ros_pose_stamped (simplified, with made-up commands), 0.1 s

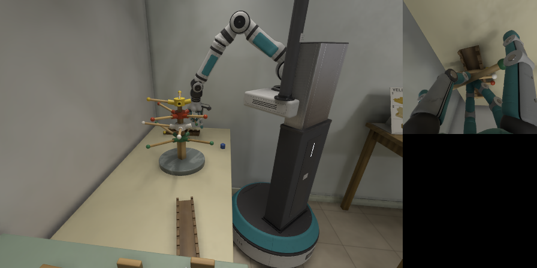R 503 320 119, 23 -7 -97, 38 93 2, 6, tips 0 -11 146, 94 -30 143, 6 10 146, -6 10 146, -99 -32 140. Base. Camera -560 1008 576, 75 -52 -41, -57 -82 0
pose: {position: {x: 0.5027, y: 0.3199, z: 0.1191}, orientation: {x: 0.191, y: 0.974, z: -0.013, w: 0.121}}
gripper: {position: 0.0064}
thumb: {thumb_x: 0.0000, thumb_y: -0.0106, thumb_z: 0.1456}
index: {index_x: 0.0938, index_y: -0.0303, index_z: 0.1433}
middle: {middle_x: 0.0056, middle_y: 0.0098, middle_z: 0.1464}
ring: {ring_x: -0.0063, ring_y: 0.0099, ring_z: 0.1464}
little: {little_x: -0.0994, little_y: -0.0321, little_z: 0.1404}
base: {forward: 0.0000, left: 0.0000, turn_left: 0.000}

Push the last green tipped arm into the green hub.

pose: {position: {x: 0.4836, y: 0.3176, z: 0.1481}, orientation: {x: 0.058, y: 0.988, z: -0.028, w: 0.137}}
gripper: {position: 0.0212}
thumb: {thumb_x: 0.0000, thumb_y: 0.0195, thumb_z: 0.1215}
index: {index_x: 0.0927, index_y: -0.0298, index_z: 0.1440}
middle: {middle_x: -0.0110, middle_y: -0.0158, middle_z: 0.1235}
ring: {ring_x: 0.0104, ring_y: -0.0144, ring_z: 0.1244}
little: {little_x: -0.0997, little_y: -0.0325, little_z: 0.1405}
base: {forward: 0.0000, left: 0.0001, turn_left: 0.000}
